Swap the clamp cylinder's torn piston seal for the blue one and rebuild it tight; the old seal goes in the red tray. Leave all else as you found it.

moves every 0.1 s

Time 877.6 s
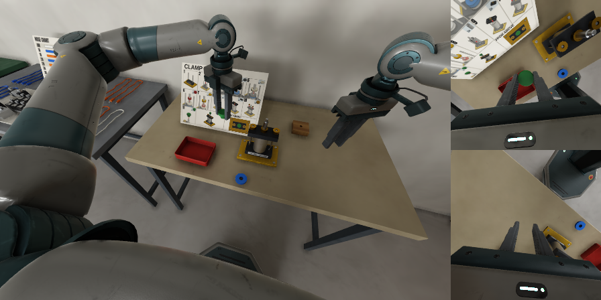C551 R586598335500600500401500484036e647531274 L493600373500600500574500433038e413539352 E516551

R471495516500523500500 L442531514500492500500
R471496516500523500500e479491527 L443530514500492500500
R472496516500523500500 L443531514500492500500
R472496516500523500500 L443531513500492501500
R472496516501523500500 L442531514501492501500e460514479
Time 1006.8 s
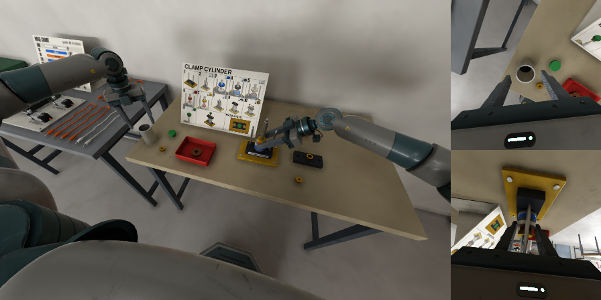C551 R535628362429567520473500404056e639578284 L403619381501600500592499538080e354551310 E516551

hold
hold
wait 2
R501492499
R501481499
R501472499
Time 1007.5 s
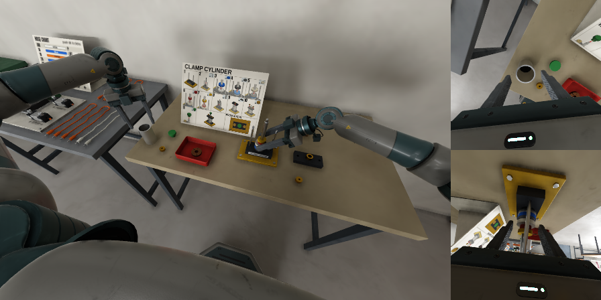C551 R535626362429567520473500404068e639577284 L403619381501600500592499538080e354551310 E516551

R501471499
R501477499
R501487498
hold
hold
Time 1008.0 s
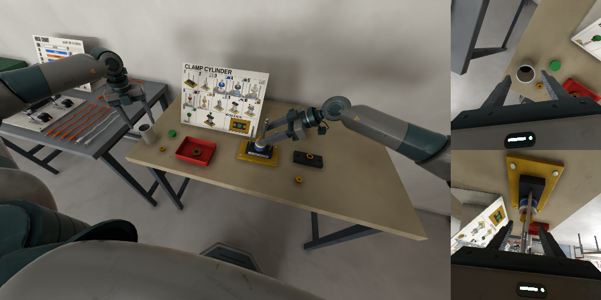C551 R535618362429567520473500404068e640573285 L403619381501600500592499538080e355551310 E516551

hold
R500499499500500500460
R500499499500500500460
R501499499500500500474
R501499499
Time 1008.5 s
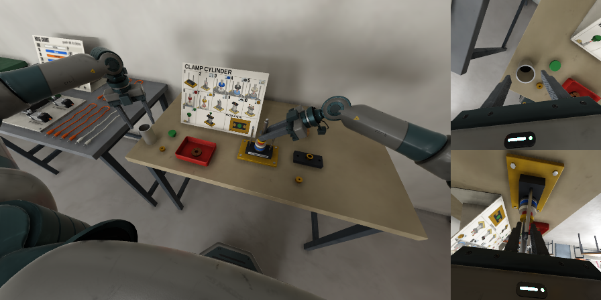C551 R535618362429568520473500404024e640573285 L403619381501600500592499538080e355551310 E516551

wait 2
R500501499
R500503499
R501506498
R501507498
R501506498
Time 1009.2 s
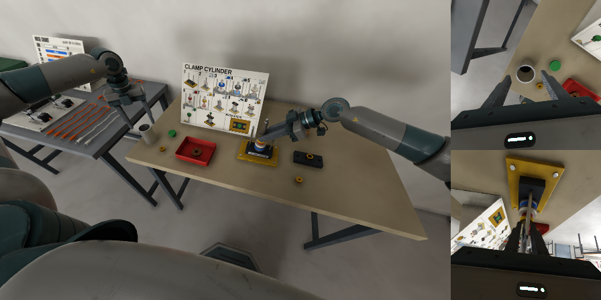C551 R535619362429567520473500404024e640574285 L403619381501600500592499538080e355551310 E516551

hold
R501504499500500500500
hold
hold
R501504498
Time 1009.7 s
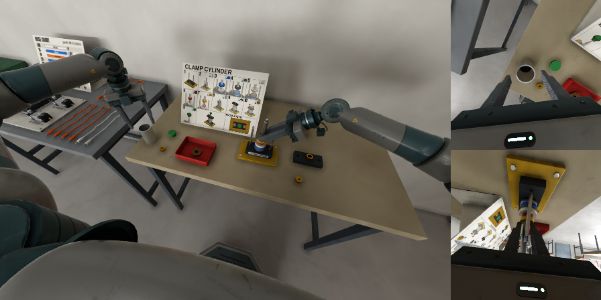C551 R535619362428567520473500404024e640574285 L404619381501600500592499538080e355551311 E516551

R501502498500500499540
R501499498500500499540
R500497498500500499540
R500496498500500500540
R500497498500500500540
R501498498500500500520
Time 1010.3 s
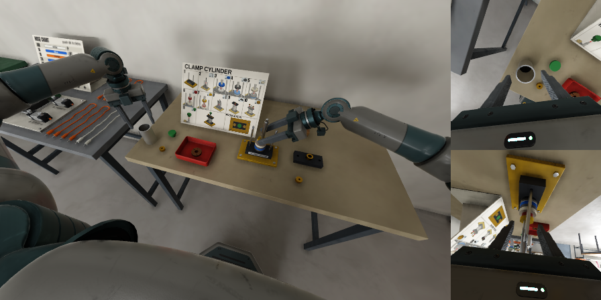C552 R535618362429567520473500404062e640574285 L403619381501600500592499538080e355551310 E516551

R501504499
R501515499e497507501
R500524499e496510501
R500526498
R501520499
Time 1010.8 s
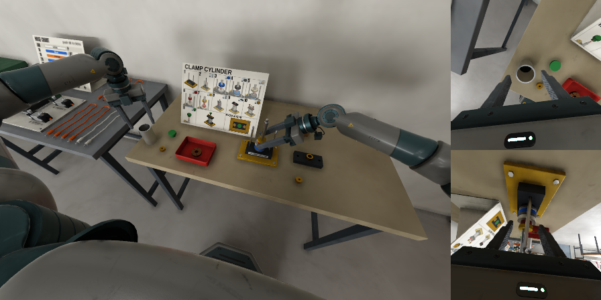C551 R535624362429567520473500404068e639576284 L403619381501600500592499538080e355551310 E516551

R501511499
hold
hold
hold
R501498499
R501497499
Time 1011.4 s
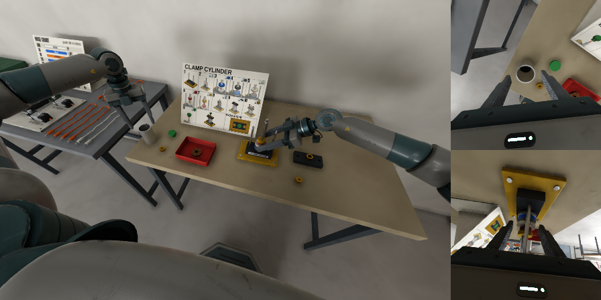C551 R535629362429567520473500404068e639578284 L403619381501600500592499538080e355551310 E516551

hold
hold
hold
R501499499500500500460
R501499499500500500460
R501499499500500500460
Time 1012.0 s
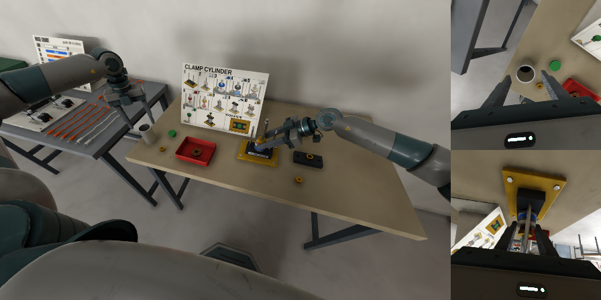C551 R535628362429567520473500404047e639578284 L403619381501600500592499538080e355551310 E516551

R501499499500500500490
R500499498500500500490
R500499498500500500490
hold
R501497499
R501495499
R501493499
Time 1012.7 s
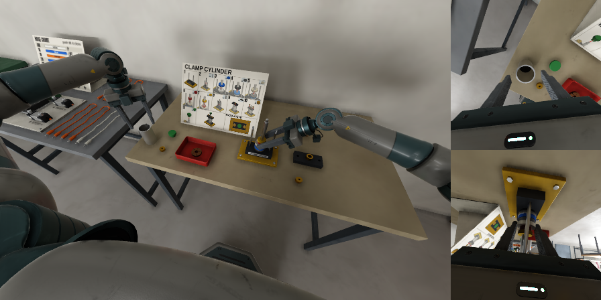C552 R535628362429568520473500404047e639578284 L403619381501600500592499538080e355551310 E516551

R500491499
hold
hold
R501496498
hold
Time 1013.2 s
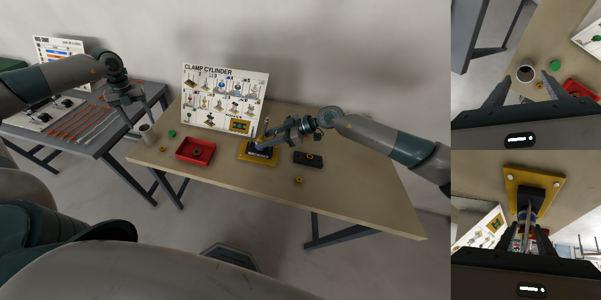C552 R535626362429568520473500404047e639577284 L403619381501600500592499538080e354551310 E516551

hold
R501500499 L500507498
R501502499 L500517498
R501504499 L500524498
R501504499 L500525499
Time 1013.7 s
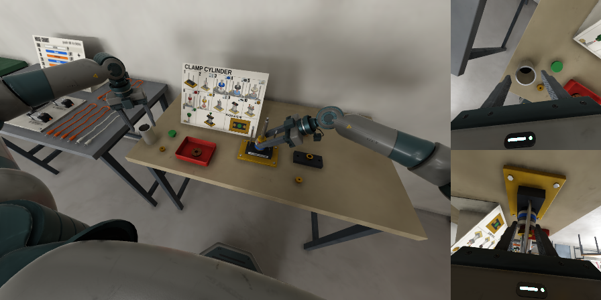C551 R535627362429567520473500404047e639577284 L403623381501600500592499538080e354553310 E516551

L500523499
R500500498 L501521498
L501513498
L501506498
hold
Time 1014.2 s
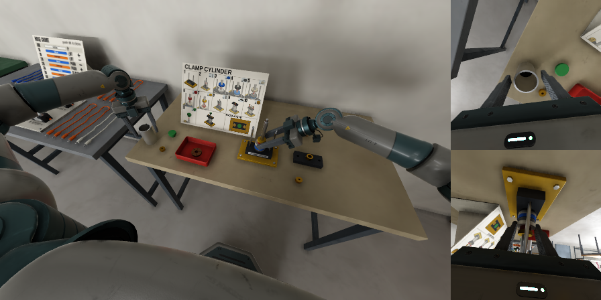C552 R535628362429567520473500404047e639578284 L403633380501600500592500538080e355555310 E516551

hold
hold
R501499499500500500535 L500498499500500500460
L500498499500500500460
L501498499500500500460
L501499499501500500490
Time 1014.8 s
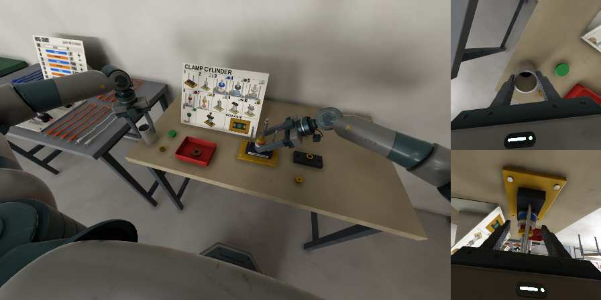C551 R535628362429567520473500404082e639578284 L403633381501600500592499538056e355555311 E516551

L501498499501500500490
L501498499500500500490
R506494497 L502492499
R516485494 L505479498e502492504
R528477491500500499500 L516468496
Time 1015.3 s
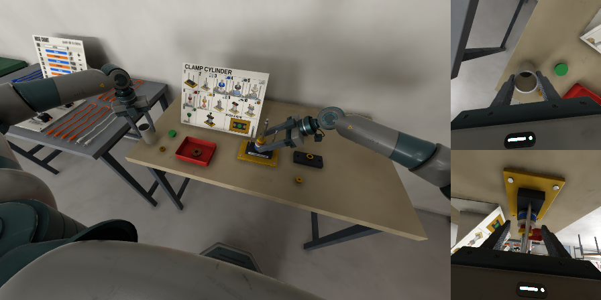C552 R537626361429568520473500404082e640577283 L404631380501600500592499538056e355554310 E516551

R536475488499500497500 L532465493
R540482488498500492500 L547468491
R540493490496500487500 L556472491
R541503492495499482500 L559473491
R542508492494500479500e500486504 L560474490500500500500e528490531
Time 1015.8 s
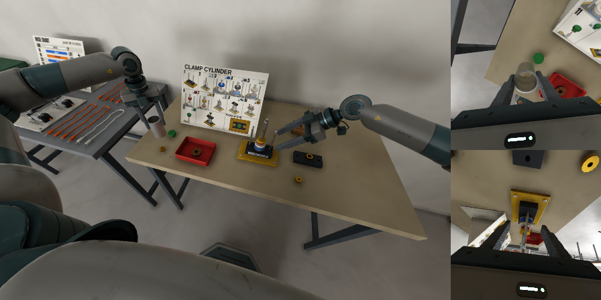C551 R553620358439577517473500404082e646568278 L423617378500600500592500538056e361551319 E516551

R544509491493500478500e499473507 L561474489e531488531
R545509490493500477500e497470510 L561474489
R546507491493500477500 L561474489
R545507491493500477500 L561474489
R545507491494500477500 L561474489
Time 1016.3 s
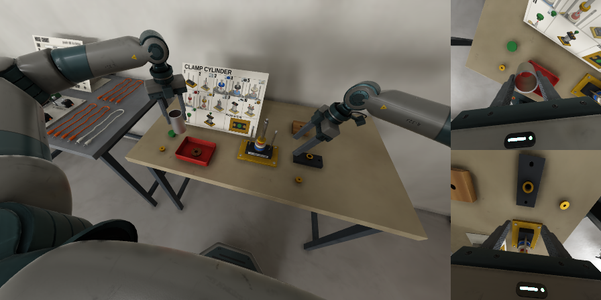C551 R573625354469595509473500404082e646557281 L450606374500600500592500538056e375545333 E516551

R545507491494500477500 L561474489
R541509491494500479500 L561475490e547484528
R535511492494500482500 L561474490e549483526
R525516494496500487500 L561474490e552482524
R515520496 L561474489e555483522
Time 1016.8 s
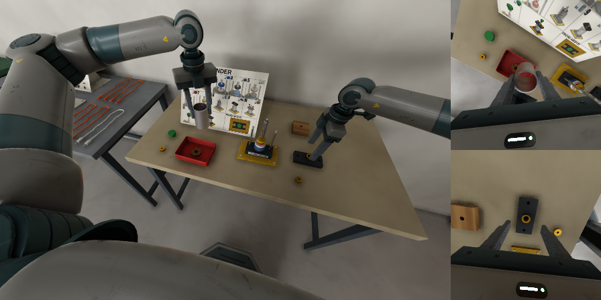C552 R590629351497600501473500404082e643552284 L477595370500600500592500539056e396538345 E516551

R506519497499500497500 L560474489e556482519
L560474489e557483516
L560474490e558483513
L560475489e559483510
L560474490
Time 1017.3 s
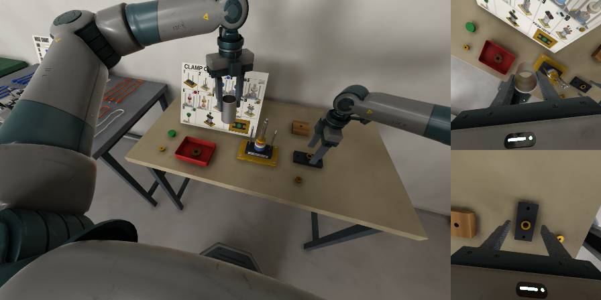C552 R591634351500600500473500404082e643554284 L504584366500600500592500538056e421529352 E516551

L560474489
L559475489
L558475490
L551481491
L541492492
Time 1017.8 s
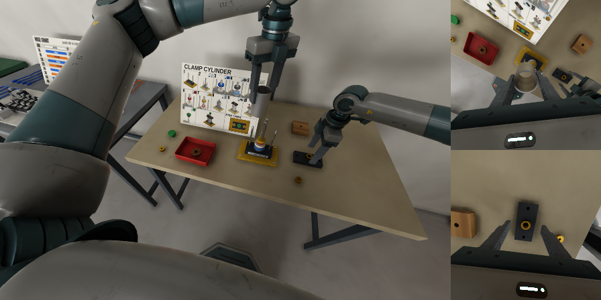C552 R591634351500600500473500404082e642554284 L530574362500600500592500538056e447522352 E516551

L526503495
L512511497
L503512499
L499508499
hold
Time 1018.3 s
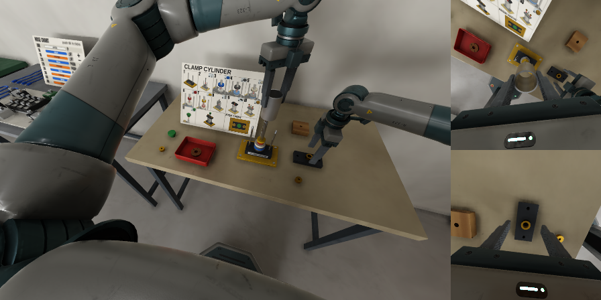C552 R591634351500600500473500404082e642554284 L537577361500600500592500538056e454524352 E516551

hold
hold
hold
hold
R498499500 L496499499
R497499500 L496500499
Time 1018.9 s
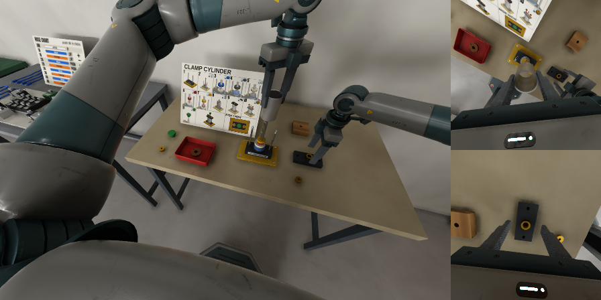C552 R591634351500600500473500404082e642554284 L537577361500600500592500538056e453524353 E516551

L496500499
hold
hold
hold
L499512499
L499528499
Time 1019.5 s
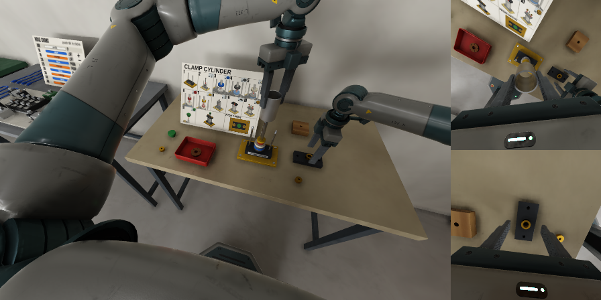C552 R591634351500600500473500404082e642554284 L537578361500600500592500538056e453525353 E516551

L499546499e498527506
L499556500e497530506
L498560499
L498559499
L499548499
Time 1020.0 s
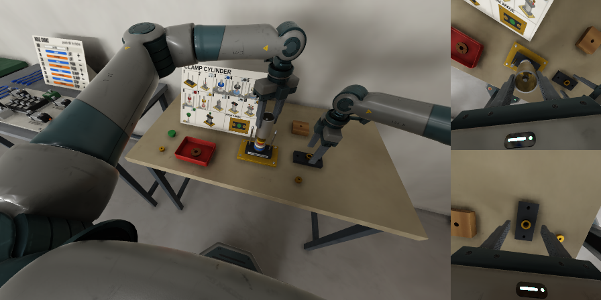C552 R591634351500600500473500404082e642554284 L537603361500600500592500538056e451537355 E516551

L499535499
L499518499
hold
L499500499
hold
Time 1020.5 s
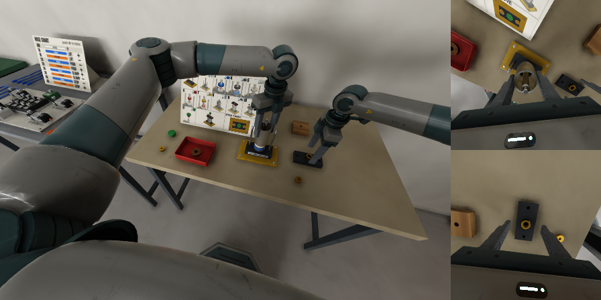C552 R591634351500600500473500404082e642554284 L537612362500600500592500538056e451543356 E516551

hold
hold
L499500499500493500500
L499501499500487500500
L499503499500482500500
L499503499500481500500
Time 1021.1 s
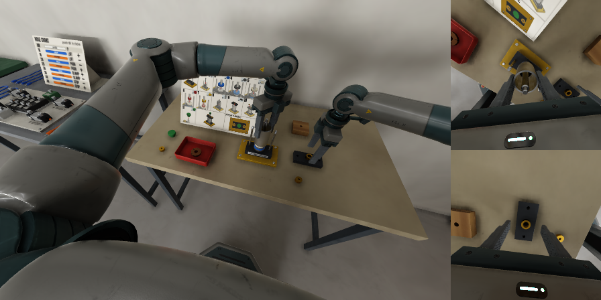C552 R591634351500600500473500404082e642554284 L537613362500600500585500552056e452544356 E516551

L499503499500480500500
L499504499500480500500
L499503500500480500500
L498502499500481499500
L498502499501481499500
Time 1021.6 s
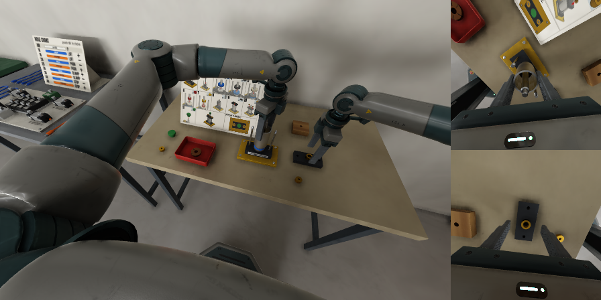C552 R591634351500600500473500404082e642554284 L537615362500600500568500574056e452544356 E516551

L498502499501481500500
L499503499500480500500
L499502499500481500500
L499501499500487500500
hold
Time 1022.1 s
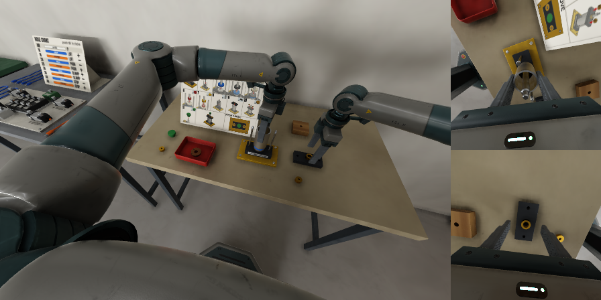C552 R591634351500600500473500404082e642554284 L537617362500600500543500590056e451545356 E516551

hold
hold
L499500500500493500500
L499502500500487500500
L499503499500482500500
L499503499500481500500
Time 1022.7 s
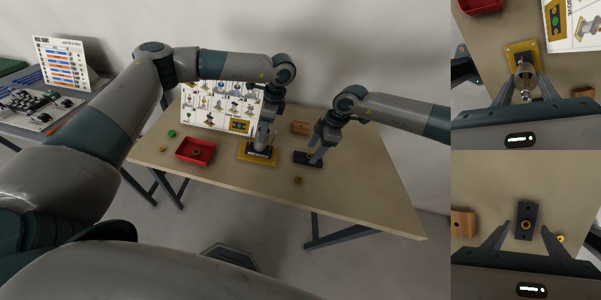C552 R591634351500600500473500404082e642554284 L537617362500600500531500595056e452546356 E516551

L498502499500480499500
L498502499500480499500
L498502499501480500500
L499503499500481500500
L499503499500481500500
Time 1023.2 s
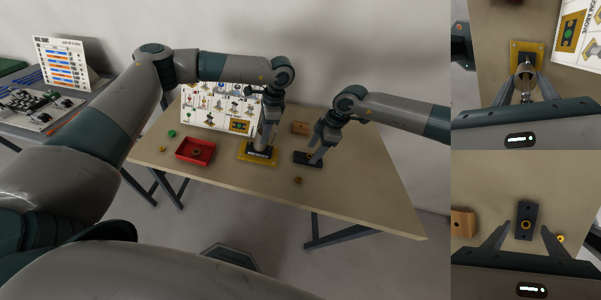C552 R591634351500600500473500404082e642554284 L537619362500600500504500600056e452546356 E516551

L499503499500481500500
L498502499500480500500
L499502499500481500500
L499501499500487500500
hold
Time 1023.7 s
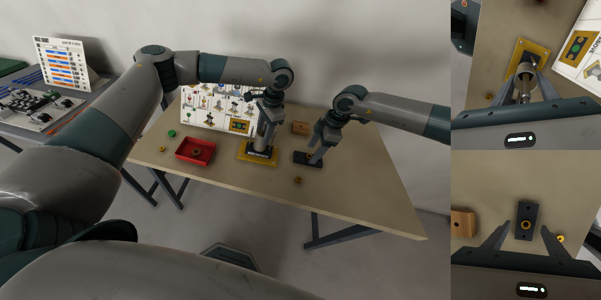C552 R591634351500600500473500404082e642554284 L537621362500600500473500596056e452547356 E516551

hold
hold
L498500499500493500500e502499500
L498501499500486500500
L499502499500481500500
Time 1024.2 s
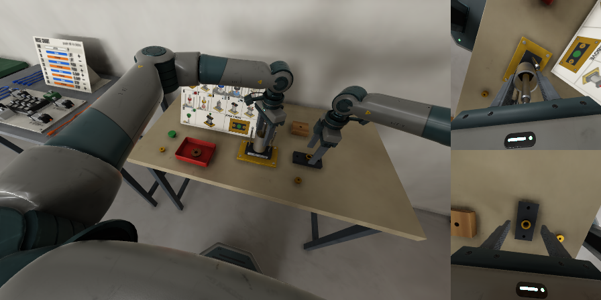C552 R591635351500600500473500404082e642555284 L536623362500600500462500593056e452548356 E516551

L499503499500481500500
L499503499500481500500
L499503499500481500500
L498504499500480500500
L498505499500481500500
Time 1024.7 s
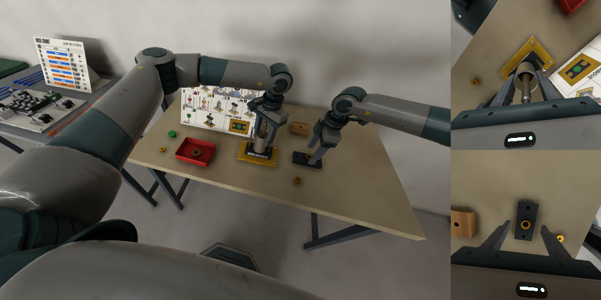C551 R591636351500600500473500404082e642555285 L537623362500600501439500579056e452549356 E516551

L497506499500487500500
hold
hold
L498500499500500501500
hold
hold
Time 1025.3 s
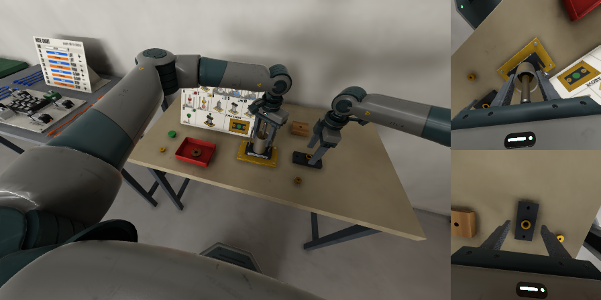C551 R591636351500600500473500404082e642555285 L537624362500600500430500571056e452549356 E516551

R499506499
R499513499
R500519499
R499520500
R499519499
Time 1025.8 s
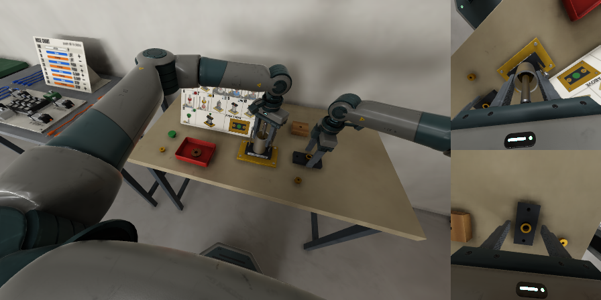C552 R591642351500600499473499404082e642558285 L537624362500600500430500571056e452549356 E516551

R499516499
R499509499
hold
R499500499
hold
hold
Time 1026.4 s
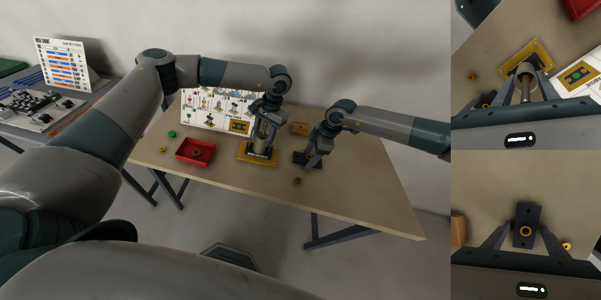C552 R591646351500600500473500404082e641560285 L537624362500600500430500571056e452549356 E516551

R499499500500500499460 L498501499500500500524
R499499500500500499460
R499499500500500500460
R499499499500500500490
R499499499500500500490
R499499499500500500490
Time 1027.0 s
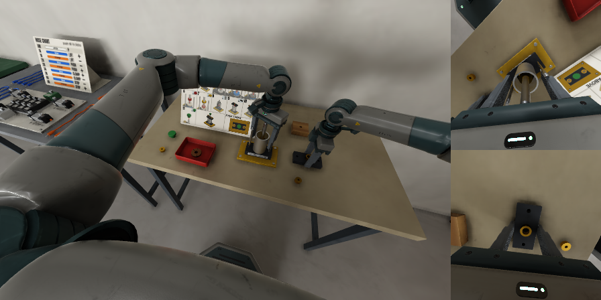C552 R591646351500600500473500404058e641560285 L536625362500600500430500571080e452549356 E516551

L499491499
L499479499
L498466499
L496459499
L487464500500499500500
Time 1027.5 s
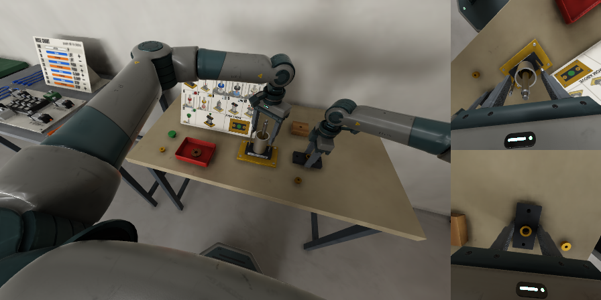C552 R591646351500600500473500404058e641560285 L536617362500600500430500571080e451544356 E516551

L475477500500498500500
L460493501500496500500
L448504501499495500500
L440510502499495500500
L437512501499495501500
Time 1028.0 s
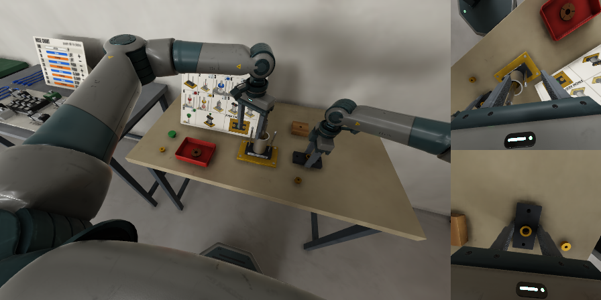C552 R591646351500600500473500404058e641560285 L519612362500600500426500567080e434542356 E516551

R498492499 L437512501500495501500
R496479500 L437512501500494501500e443507490
R491463501 L437512501500494500500e441505486
R483450502 L437512501500494500500
R476443503 L437512501499495500500
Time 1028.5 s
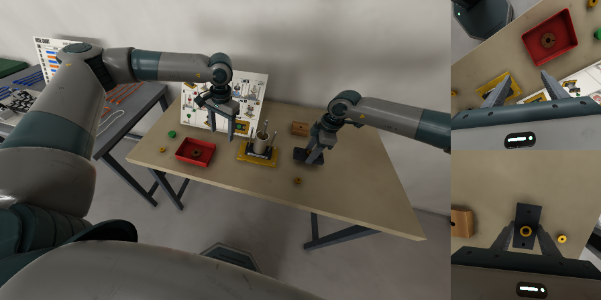C552 R589636351500600500473500404058e641555286 L491618363500600501420500561080e407545350 E516551

R472440505 L437511501499495501500
R471440505e483468519 L437512502500494501500
R471441505e482468518 L437513501500494501500
R471441505e481467517 L438512501500494500500
R471442504 L438512501500495500500
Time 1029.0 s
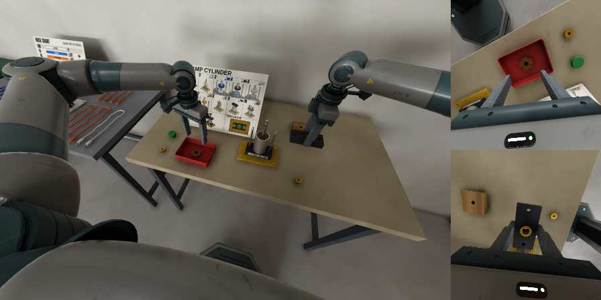C552 R576611354500600500473500404058e635542292 L464623364500600500416500554080e383549338 E516551

R468444505 L439511501500495500500
R464447506 L438512501500495501500
R458454507 L438512501500494501500
R451462509 L438512502500494501500e463502464
R446474509 L443514501500495500500
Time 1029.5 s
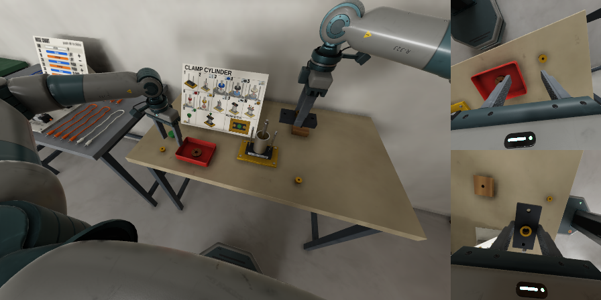C552 R559589357500600499473499404058e623529301 L436629364500600500411500546080e363552321 E516551

R443485510 L451517500500496500500
R447496509 L465520500500497500500
R457507508 L481521500
R472514505 L494517499501499501500
R487517502
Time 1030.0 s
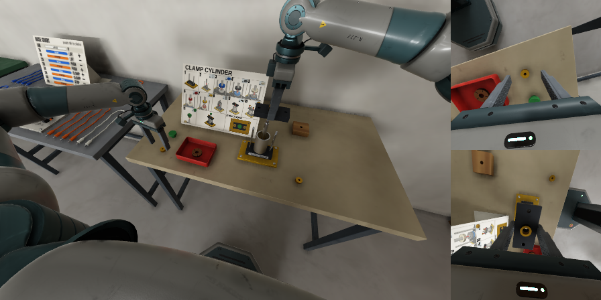C552 R539587361501600499473499404058e607528311 L422637365501600500409501543080e357554313 E516551

R496513499 L502502498
hold
R500501498
hold
L500499499
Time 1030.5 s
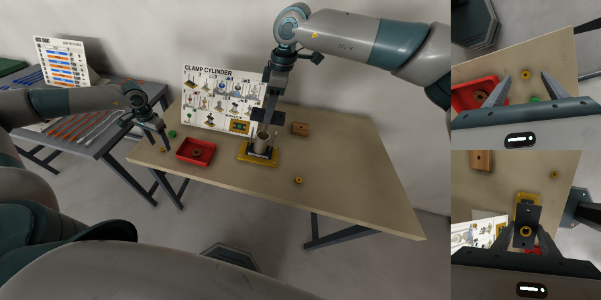C552 R537592362500600500473500404058e606530312 L422639365500600500409500542080e356554313 E516551

hold
hold
hold
R503498497 L502498499
L503498499
hold
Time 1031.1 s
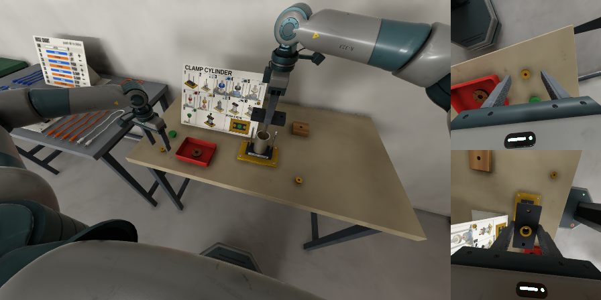C552 R537592361500600500473500404058e607530312 L422639365500600500409500542080e357554313 E516551

hold
R501498498
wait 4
R501499498
hold
R501504498
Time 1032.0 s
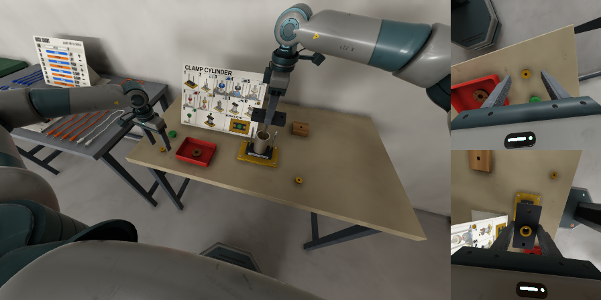C552 R538592361500600500473500404058e607530312 L423639365500600500409500542080e357554313 E516551

R501511499
R501518499e500510502
R501521499e500510502
R501521498
R501521498
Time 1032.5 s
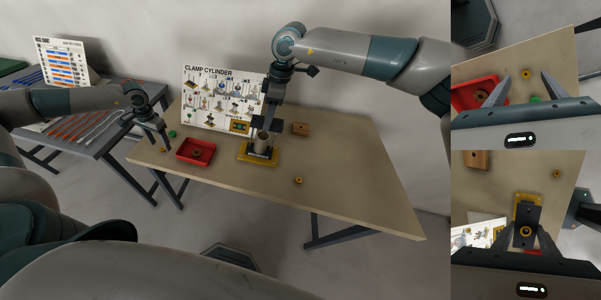C552 R538601361500600500473500404058e607534312 L423639365500600500409500542080e357554313 E516551

R500518498
R501515499
R501508499
hold
hold
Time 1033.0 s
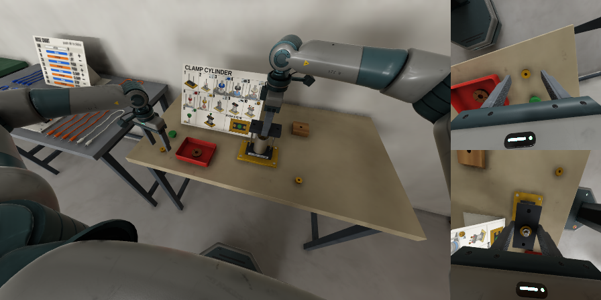C552 R538607361500600499473500404058e608538313 L423639365500600500409500542080e357554313 E516551

hold
R500506498 L501499499500500500460
R500513498
R500516498
R501514499
R501516499 L501506499
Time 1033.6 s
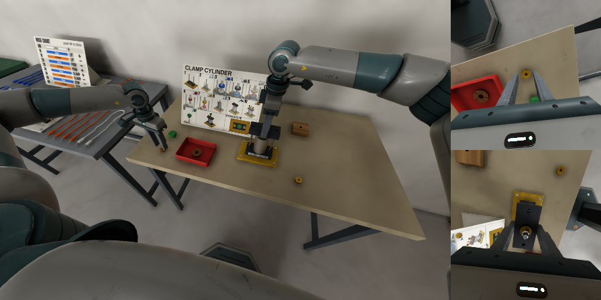C551 R538610362500600500473500404058e608540314 L423639365500600500409500542040e357555314 E516551

R501518499 L501513500
L501518501
L501516501
R501518499 L501510501
hold
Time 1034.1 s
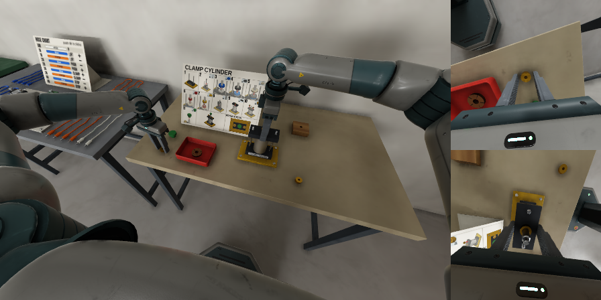C551 R538614362500600499473499404057e608542313 L423645365500600500409500542040e358557315 E516551

hold
hold
hold
R501499499500500500524 L501499499500500500460
hold
